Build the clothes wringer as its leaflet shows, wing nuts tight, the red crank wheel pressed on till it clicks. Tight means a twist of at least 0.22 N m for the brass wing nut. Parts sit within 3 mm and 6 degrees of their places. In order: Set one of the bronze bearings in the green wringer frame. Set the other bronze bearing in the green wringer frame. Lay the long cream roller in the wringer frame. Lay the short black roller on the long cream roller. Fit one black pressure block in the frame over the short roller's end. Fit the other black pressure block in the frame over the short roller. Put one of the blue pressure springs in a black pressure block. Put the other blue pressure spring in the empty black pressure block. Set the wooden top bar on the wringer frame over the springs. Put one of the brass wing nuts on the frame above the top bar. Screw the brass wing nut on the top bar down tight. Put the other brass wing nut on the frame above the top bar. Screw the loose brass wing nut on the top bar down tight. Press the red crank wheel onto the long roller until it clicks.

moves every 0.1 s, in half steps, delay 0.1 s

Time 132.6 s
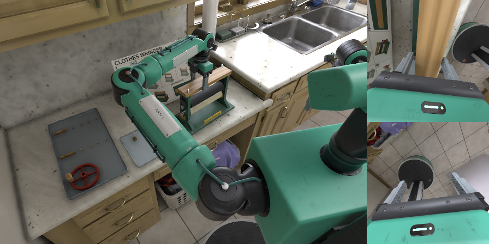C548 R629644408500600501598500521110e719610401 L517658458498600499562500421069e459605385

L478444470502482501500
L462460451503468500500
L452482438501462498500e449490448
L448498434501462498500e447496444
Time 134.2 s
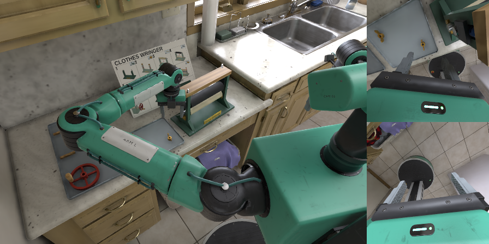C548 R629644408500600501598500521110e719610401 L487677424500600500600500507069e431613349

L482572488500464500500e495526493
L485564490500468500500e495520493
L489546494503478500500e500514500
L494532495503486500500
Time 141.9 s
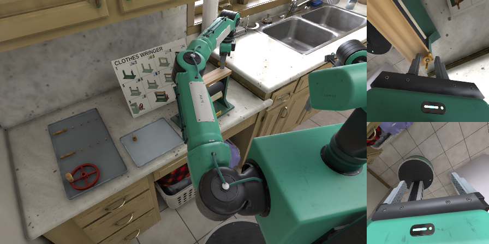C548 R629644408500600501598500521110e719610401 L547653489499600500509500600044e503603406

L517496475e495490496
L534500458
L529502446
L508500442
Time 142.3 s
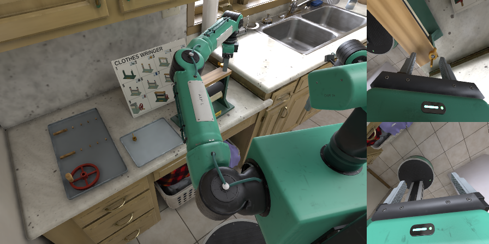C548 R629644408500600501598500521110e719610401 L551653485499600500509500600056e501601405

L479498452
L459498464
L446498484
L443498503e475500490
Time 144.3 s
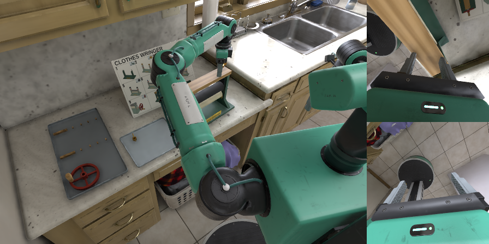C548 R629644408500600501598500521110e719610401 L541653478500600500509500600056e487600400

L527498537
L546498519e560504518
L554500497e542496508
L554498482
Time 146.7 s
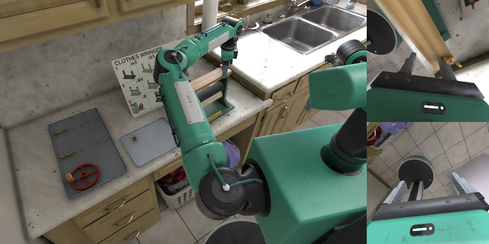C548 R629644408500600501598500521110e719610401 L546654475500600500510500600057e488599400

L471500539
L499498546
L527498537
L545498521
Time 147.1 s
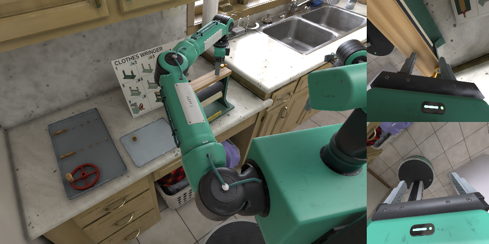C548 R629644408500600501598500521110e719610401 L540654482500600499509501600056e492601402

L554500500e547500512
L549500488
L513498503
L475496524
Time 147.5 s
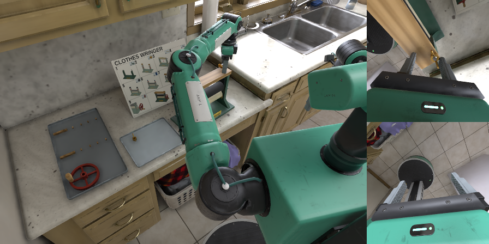C548 R629644408500600501598500521110e719610401 L550654485500600500509500600057e500601405

L468498523
hold
hold
hold
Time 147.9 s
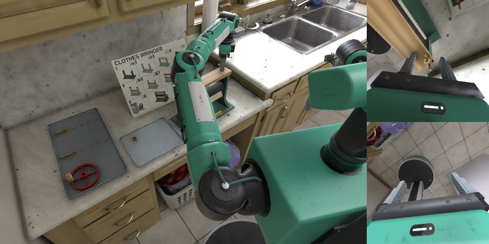C548 R629644408500600501598500521110e719610401 L547654489500600499509501600056e503603405

hold
hold
L498498499500506500460
L498498499500514500460
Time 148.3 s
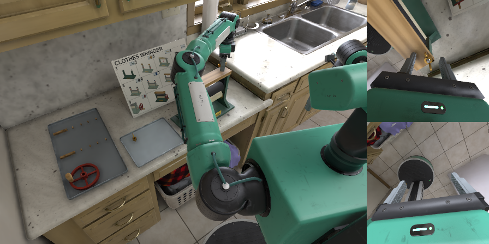C548 R629644408500600501598500521110e719610401 L547654488500600500509500600056e502603405

L500498497500528500460
L498498496500540500480
L498498496500542500500
L498498496500540500500
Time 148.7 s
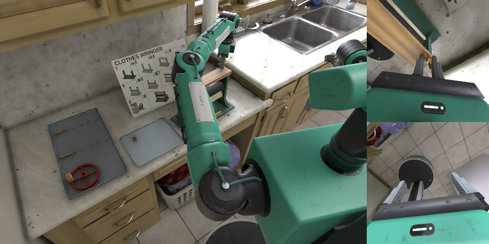C548 R629644408500600501598500521110e719610401 L547654489500600500527501596017e503604406

L498498496500538500500e509500502
L498498496500538500500
L498498496500538500500
L498498496500538500500
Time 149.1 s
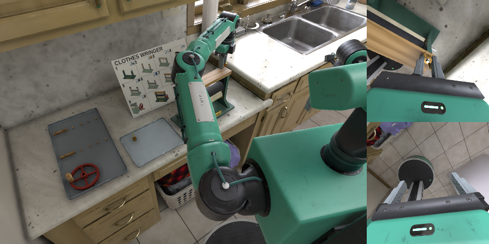C548 R629644408500600501598500521110e719610401 L547654489500600500553501585017e503603406

L498498496501538498500
L498498496501540498500
L498498496500540500500
L498498496500538500500
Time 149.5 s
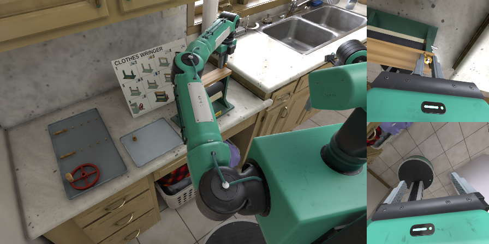C548 R629644408500600501598500521110e719610401 L547654489500600500575500567017e502604406

L498498496500538500500e509500502
L498498496500538500500
L498498496500530500500
L498498496500494500500
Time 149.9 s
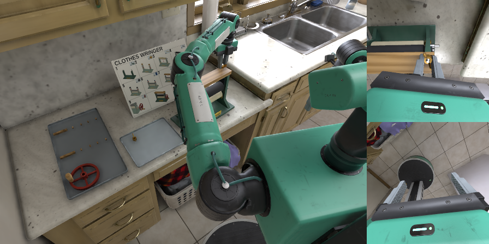C548 R629644408500600501598500521110e719610401 L547654489500600500589500545018e502604406

hold
hold
hold
hold
L497496497500500500517
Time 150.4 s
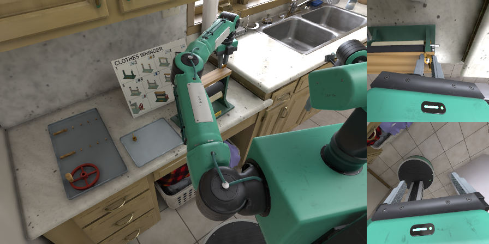C548 R629644408500600501598500521110e719610401 L547654489500600500588500547017e502604406

hold
L498494496
L500490497
L498466496
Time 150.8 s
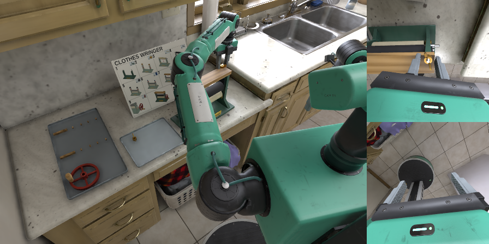C548 R629644408500600501598500521110e719610401 L547654489500600500588500547034e502604406

L491442492
L460442480
L427462466e431474475
L403488457
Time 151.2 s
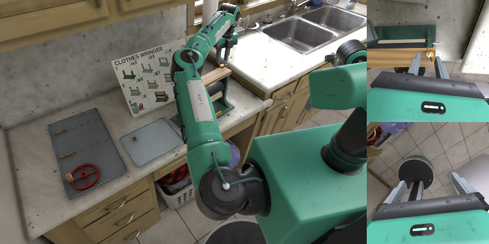C548 R630644408500600501598500521110e719610401 L544645487499600500588500547034e500600404

L400508452
L403524452500498500500
L407530450e407514456
L409536447e413514452
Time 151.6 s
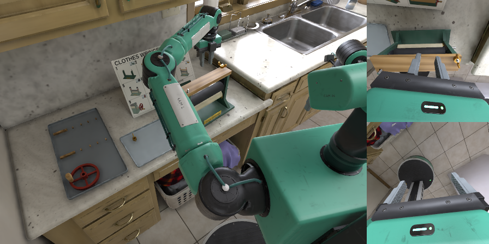C548 R629644408500600501598500521110e719610401 L524646479500600501588500547034e478599396

L410538445498498499500e418518452
L410540445e424524451
L413544445e428524446
L415548443
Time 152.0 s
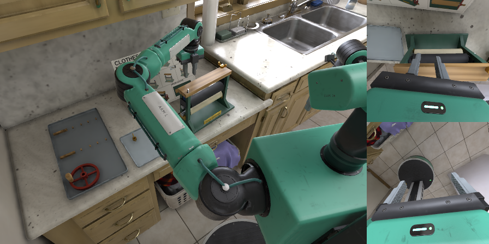C548 R629644408500600501598500521110e719610401 L505654468500600501588500548034e460602385

L417546443
L419548442
L421548441500498500500e445526440
L423550440e451520440
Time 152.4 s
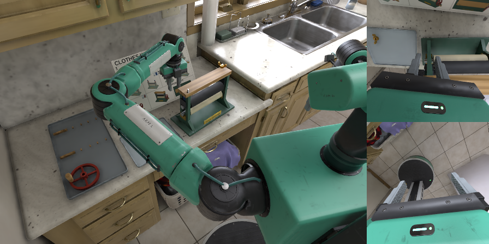C548 R629644408500600501598500521110e719610401 L487664457500600501588500548034e445608372

L423550440
L424550438
L424552438
L424552438500498500500
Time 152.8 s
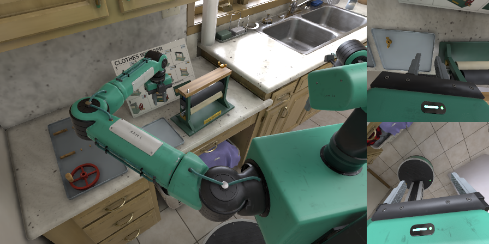C548 R629644408500600501598500521110e719610401 L471675445500600501587500549034e434613357

L425550439
L425550439e473518435
L427550441e478516441
L433548443e481516444
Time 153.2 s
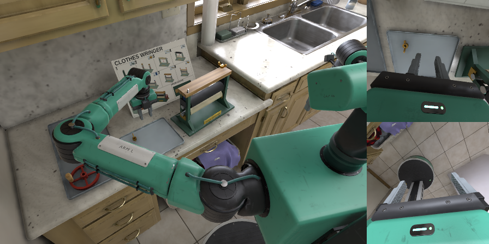C548 R629644408500600501598500521110e719610401 L455686432500600501587499550034e427618343

L442540451
L456530462500498500500
L470520473
L486508486
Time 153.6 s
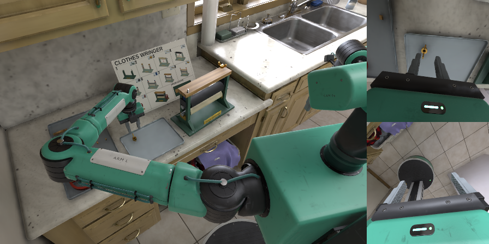C548 R629644408500600501598500521110e719610401 L442695422500600501587499550034e424621331

hold
hold
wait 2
L503498500
L504498501
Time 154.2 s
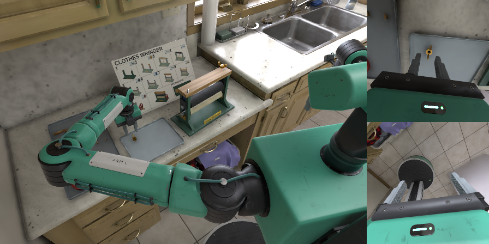C548 R629644408500600501598500521110e719610401 L440696421500600501586499550034e424622330

hold
hold
hold
L501518498500506500500
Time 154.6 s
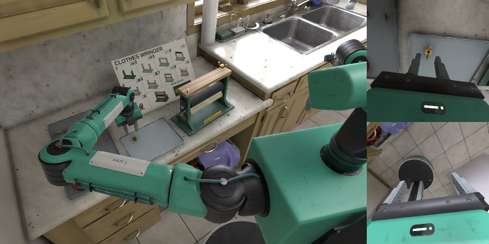C548 R629644408500600501598500521110e719610401 L441696421500600501586500550034e424622330

L503540500499510502500
L503556500499508502500
L502554501
L500546497
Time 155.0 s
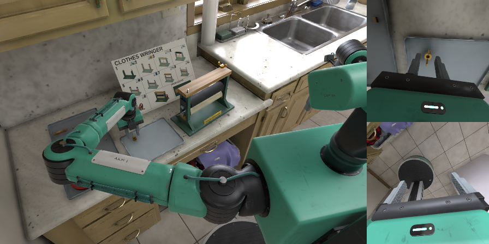C548 R629644408500600501598500521110e719610401 L441705421500600500589500546034e424624332

L501532498
L501514498
L501508498
hold
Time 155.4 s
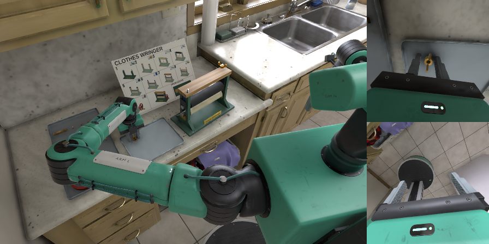C548 R629644407500600501598500521110e719610401 L441710421500600501589500546034e424626333

hold
L501504498
L501502498
L501500498
hold
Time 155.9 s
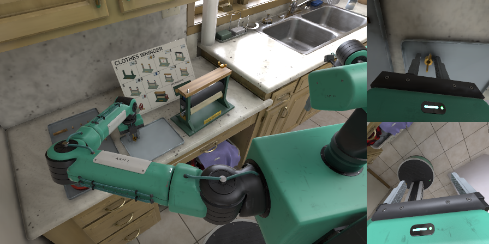C548 R629644408500600501598500521110e719610401 L441710421500600500589500546034e424626333

hold
L503500500500500500466
hold
L501500498
hold
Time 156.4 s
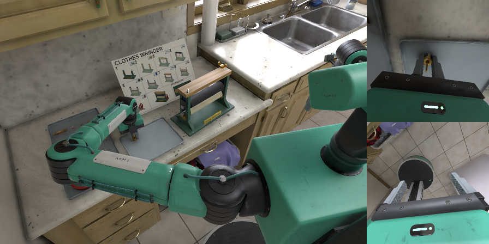C548 R629644408500600501598500521110e719610401 L441710422500600500589500546018e424626333

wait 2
L504470498500502500507e499486502
L512440502500504500500e502478501
L531414510500510500500e502474507
L551408513500516500500e505476517
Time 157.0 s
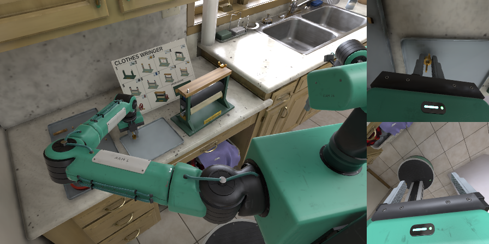C548 R629644408500600501598500521110e719610401 L442705422500600501589500545018e424624333

L566406520500518500500e509472530
L569410523500518500500
L568414521500518500500
L567412519498520499500
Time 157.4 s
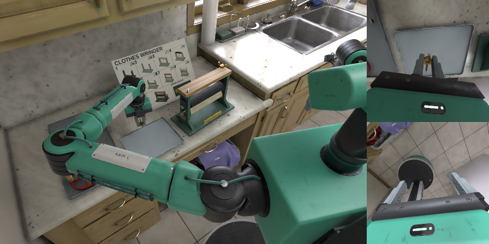C548 R629644408500600501598500521110e719610401 L454686426500600501594500534018e425618336

L566412517498520499500
L567410519500518500500e520464545
L567410519500518500500e523458545
L566410520500518500500e526458547
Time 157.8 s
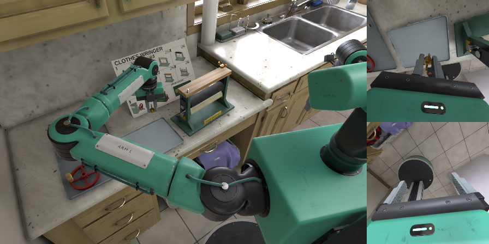C548 R629644408500600501598500521110e719610401 L468668430500600500598500520018e428612344

L569414520500518500500
L575422522500518500500
L584434527500518500500
L588452531500518500500e547468566
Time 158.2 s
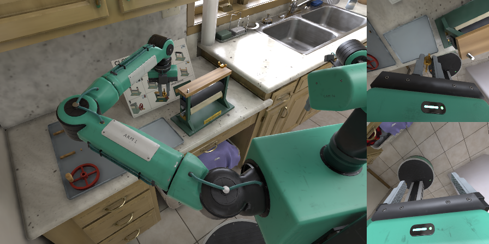C548 R629644408500600501598500521110e719610401 L482650434500600500600500507018e434604354

L587474532501518498500e546476563
L580492532501516498500e545486559
L558504524500510500500
L539508516500506500500
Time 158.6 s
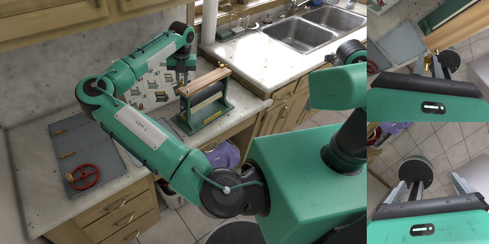C548 R629644408500600501598500521110e719610401 L500644441500600500600500494018e443598367

L519506505
L506500499501502498500
hold
L500498497
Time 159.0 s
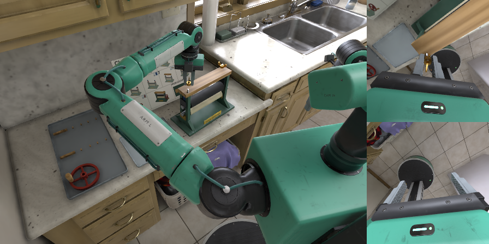C548 R629644408500600501598500521110e719610401 L506645443500600500600500491018e447598371

hold
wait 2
L498500496
hold
hold
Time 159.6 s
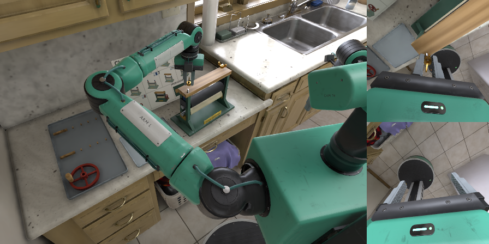C548 R629644408500600501598500521110e719610401 L506645443500600500600500491018e446599370

hold
L498512493497500500500
L496526489494500501500
L496528492
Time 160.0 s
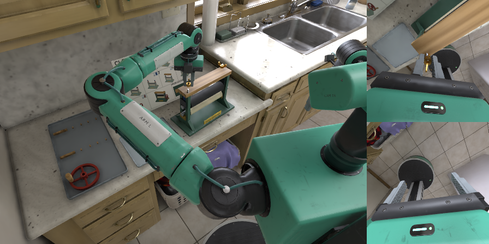C548 R629644408500600501598500521110e719610401 L505647443500600499600500491018e446599370

L498520496
L500514497
L500516497
L500516497
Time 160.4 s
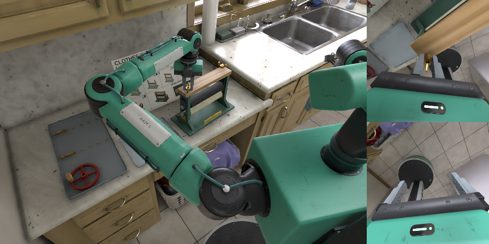C548 R629644408500600501598500521110e719610401 L505652442500600497600500491018e446601371

L500514497
L498508499
L498506499499500502507
hold
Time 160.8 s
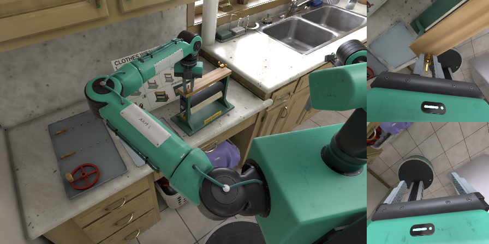C548 R629644407500600501598500521110e719610401 L505653442500600498600500491018e445603371

hold
hold
hold
L498506499500500500538
L498504499
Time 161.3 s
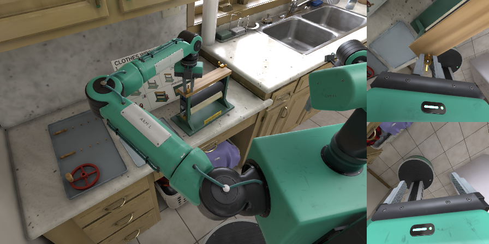C548 R629644408500600501598500521110e719610401 L505653442499600497600500491018e446602371

hold
L506494499
L520490514
L537490527e533490535
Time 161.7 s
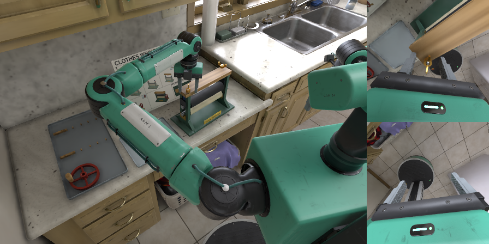C548 R629644408500600501598500521110e719610401 L505654442499600497600500491056e446603371

L551494523e540490540
L553496507e532494531
L545498480e512494510
L531496458
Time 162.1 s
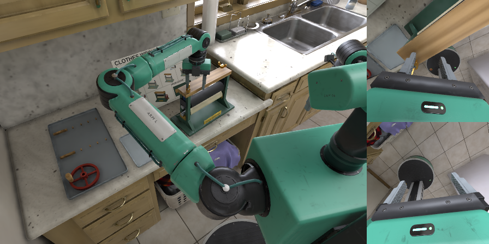C548 R629644408500600501598500521110e719610401 L514653447499600497600501491057e452601378

L513496443
L495496442
L474498456
L455498476500498500500
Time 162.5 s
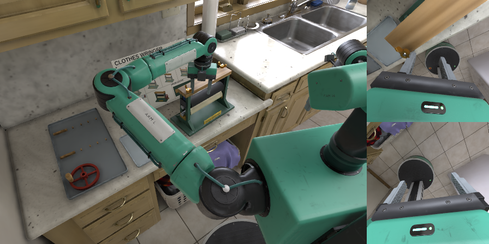C548 R629644408500600501598500521110e719610401 L518653437499600497600501491056e449600374

L449500502
L455500523
L473500543
L494502552500500500500e526498531
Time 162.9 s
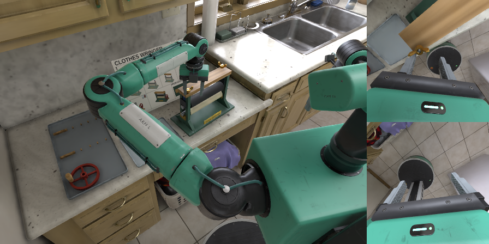C548 R629644408500600501598500521110e719610401 L509653437499600497600500492056e445602370

L519502546
L538500533
L549498509
L548498485
